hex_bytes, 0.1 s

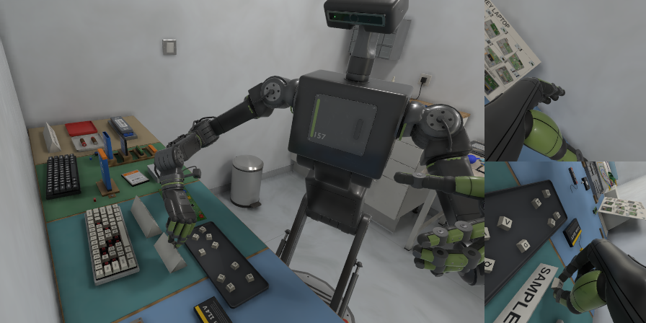R -136 567 597, -26 91 -31, 73 -3 -68, 4, tips 14 31 125, 16 56 126, 6 44 68, -10 41 61, -21 40 55. L 229 200 294, -96 17 22, 20 -14 97, 96, tips 15 12 123, 21 -106 124, 4 -106 125, -13 -107 122, -28 -104 102. Base. Camera 633, 4 46 89, 100 -8 0

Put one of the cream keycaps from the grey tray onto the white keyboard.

6F973184A82B7FF864FFF800800800800800800800800800800800800800800800800800800800800800000800800800800800800800800800800800800800800800800800800
